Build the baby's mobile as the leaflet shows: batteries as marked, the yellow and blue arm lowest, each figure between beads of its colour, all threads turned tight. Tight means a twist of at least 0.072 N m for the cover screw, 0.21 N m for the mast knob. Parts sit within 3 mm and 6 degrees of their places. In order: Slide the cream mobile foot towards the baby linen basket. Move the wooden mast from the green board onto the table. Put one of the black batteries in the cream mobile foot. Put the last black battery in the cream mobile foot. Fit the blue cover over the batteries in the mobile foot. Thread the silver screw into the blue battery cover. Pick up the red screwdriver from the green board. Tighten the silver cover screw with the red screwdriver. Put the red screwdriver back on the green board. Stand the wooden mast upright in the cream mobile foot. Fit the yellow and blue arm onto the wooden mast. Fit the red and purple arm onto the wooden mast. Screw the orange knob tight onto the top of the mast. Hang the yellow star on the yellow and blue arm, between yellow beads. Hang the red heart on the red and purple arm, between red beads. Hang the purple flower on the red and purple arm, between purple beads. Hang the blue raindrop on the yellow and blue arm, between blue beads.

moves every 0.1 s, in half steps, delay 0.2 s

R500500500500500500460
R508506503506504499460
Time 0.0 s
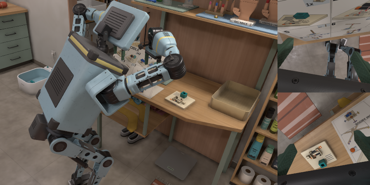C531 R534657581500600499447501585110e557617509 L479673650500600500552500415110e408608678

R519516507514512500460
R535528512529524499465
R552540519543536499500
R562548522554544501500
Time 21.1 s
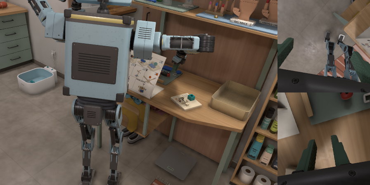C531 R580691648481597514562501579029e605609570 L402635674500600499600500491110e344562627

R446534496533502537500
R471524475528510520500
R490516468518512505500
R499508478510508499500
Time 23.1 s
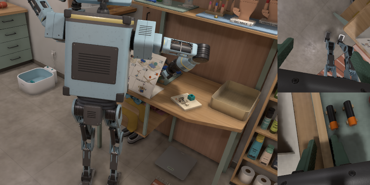C531 R556716656450579537560500580029e605625579 L402635674500600499600500491110e344562627

R500500500500498500500
hold
hold
R500500500500500500471
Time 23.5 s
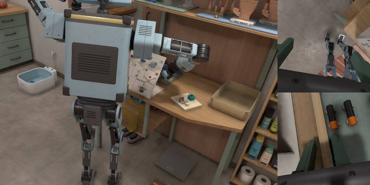C531 R556716656450579536559500580029e605625579 L402635674500600499600500491110e344562627

hold
hold
hold
R500498500
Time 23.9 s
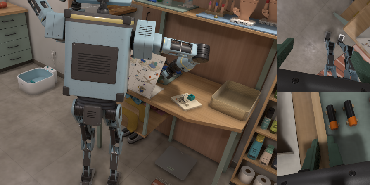C531 R556716656450579536559500581015e605625579 L402635674500600499600500491110e344562627

R500494500
R502484501
R501466503
R500452507502502501500
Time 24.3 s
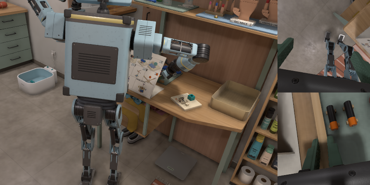C531 R556715656450579536559500581015e605624578 L402635674500600499600500491110e344562627

R501446529504508505500
R506448554510516511500
R517456582520522513500
R531468597530524512500
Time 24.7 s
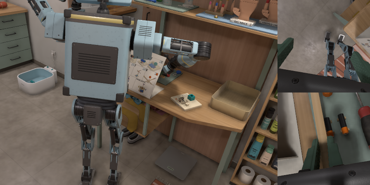C531 R557705660450577540562500578015e605621577 L402635674500600500600500491110e344562627

R547476591533522507500
R561482572535520501500
R569488548533518497500
R572498521522514495500
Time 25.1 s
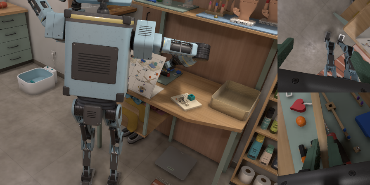C531 R566698680454560566576487564015e605625580 L402635674500600499600500491110e344562627

R572500505517512496500
R577504490512510496500
R588512468505508496500
R596516449498504499500
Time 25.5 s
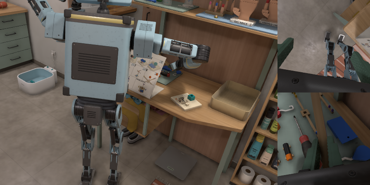C531 R582699682463552577581477554015e605625577 L402635674500600499600500491110e344562627

R595518435491500499500
R591518427487498499500
R587516422482494498500
R583516417479492499500
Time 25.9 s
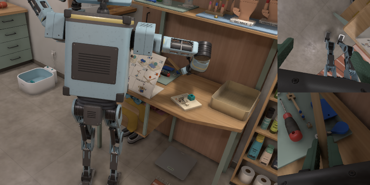C531 R600702671465555576581478554015e605620575 L402635674500600500600500491110e344562627

R582516415475492498500
R580516414471494498500
R575514418468494499500
R564510429469496500500
